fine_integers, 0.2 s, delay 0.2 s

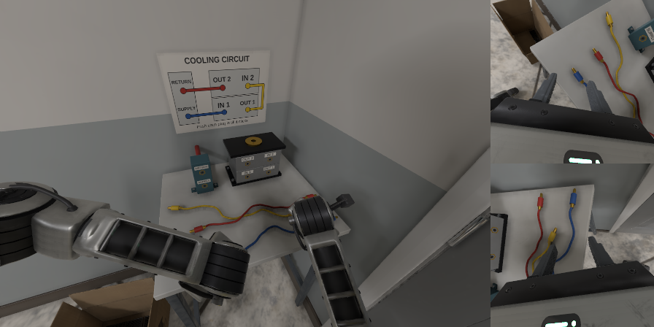R 374 -288 98, 37 -43 -82, -90 -39 -20, 60. L 356 31 98, 52 27 -81, 67 -72 19, 57. Base. Head -15 36. Camera 124 -23 541, 78 -21 -59, -26 -97 0
37408,-28775,9760,23433,-16476,8702,5996,35636,3072,9763,-27037,-11550,-9542,5743,0,0,0,-2606,6282

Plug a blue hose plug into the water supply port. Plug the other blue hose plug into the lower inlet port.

38819,-32751,9488,22267,-17622,8129,3396,36966,2727,9541,-25297,-14089,-8852,3402,-9,-1,-2,-2625,6276
